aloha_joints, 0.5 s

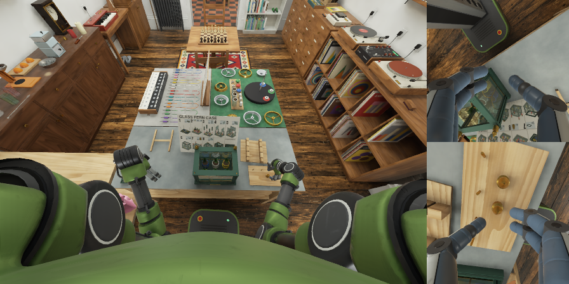R joints 31 -10 97 33 -62 122, 415 -357 81, 0 0 -100, -95 -32 0, 34, tips 0 -26 145, 12 25 146, -12 25 147. L joints 24 -18 140 -8 -100 -155, 307 310 289, -13 -25 -96, 61 74 -28, 30, tips 0 25 146, 12 -23 146, -12 -23 147. Torso joints 816. Base. Camera 99 3 986, 51 3 -86, 5 -100 0
[0.413, -0.306, 2.450, -0.145, -1.746, -2.701, 0.24, 0.000, 0.025, 0.146, 0.012, -0.023, 0.146, -0.012, -0.023, 0.147, 0.535, -0.176, 1.688, 0.580, -1.089, 2.123, 0.27, 0.000, -0.026, 0.145, 0.012, 0.025, 0.146, -0.012, 0.025, 0.147, 0.816, 0.000, 0.000, 0.000]

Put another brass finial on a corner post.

[0.414, -0.306, 2.450, -0.145, -1.746, -2.701, 0.24, 0.000, 0.025, 0.146, 0.012, -0.022, 0.146, -0.012, -0.024, 0.147, 0.528, -0.141, 1.516, 0.624, -0.972, 2.039, 0.27, 0.000, -0.025, 0.145, 0.012, 0.025, 0.146, -0.012, 0.025, 0.147, 0.816, 0.000, 0.000, 0.000]
